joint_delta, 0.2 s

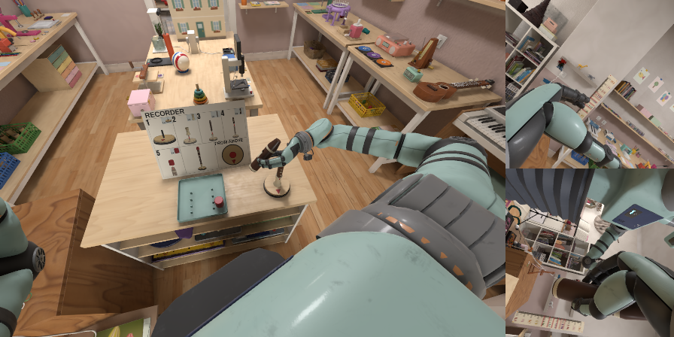R joints 0 75 -22 105 -38 74 -8, 343 -263 1072, 60 72 -36, -63 70 34, 23, tips 14 21 105, 18 57 105, 3 56 105. L joints 61 14 -6 118 -2 -124 148, 518 256 1464, 100 7 1, 7 -100 -6, 81, tips 13 10 103, 18 -89 104, 3 -89 105. Torso joints 375. Base. Head -33 52. Camera 66 -43 1498, 50 -33 -80, -54 -84 1

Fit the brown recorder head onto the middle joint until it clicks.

R575531472456387640390485t502525492i499485495m501491496 B500500500
